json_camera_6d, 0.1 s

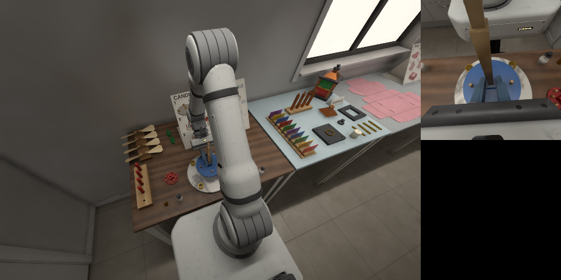R -7 102 726, 26 96 13, -93 28 -23, 19. Base. Camera 728, 0 -63 -78
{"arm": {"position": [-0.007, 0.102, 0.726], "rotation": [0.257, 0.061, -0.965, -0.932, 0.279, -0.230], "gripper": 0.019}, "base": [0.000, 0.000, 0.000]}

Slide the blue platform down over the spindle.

{"arm": {"position": [-0.008, 0.105, 0.732], "rotation": [0.256, 0.069, -0.964, -0.933, 0.277, -0.228], "gripper": 0.011}, "base": [0.000, 0.000, 0.000]}
